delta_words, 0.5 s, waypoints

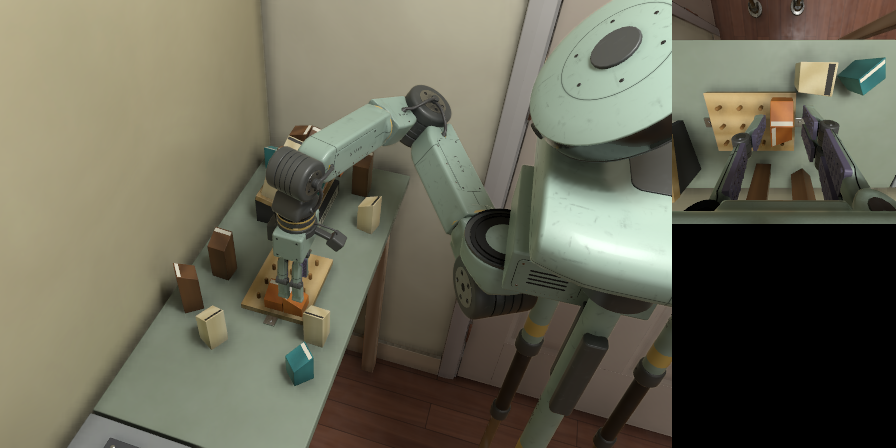R -55 832 723, -2 100 0, -32 0 -95, 46. Base. Camera 932, 1 69 72, 100 -2 0

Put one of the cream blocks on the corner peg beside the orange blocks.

R right 35 up 28 near 50 cw 1 tipright 1 open 10
